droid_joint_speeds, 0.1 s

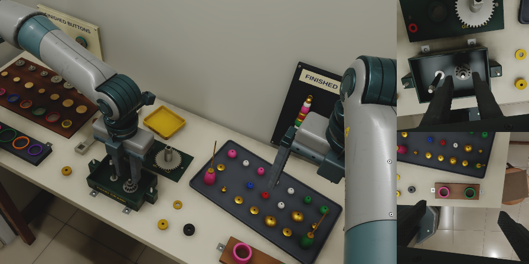R joints 143 58 -115 86 -64 113 -153, 523 -475 292, 0 0 -100, 0 -100 0, 128. L joints 115 6 -100 102 113 -78 98, 489 -80 72, 0 0 -100, 12 -99 0, 34. Torso joints 559. Camera 136 -456 822, 57 32 -76, 55 -83 7

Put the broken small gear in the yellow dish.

[0.00, 0.00, 0.00, -0.01, 0.00, 0.00, -0.01, 0.00, -0.10, -0.02, -0.08, 0.06, -0.13, 0.10, 0.06, 0.74, -0.001]
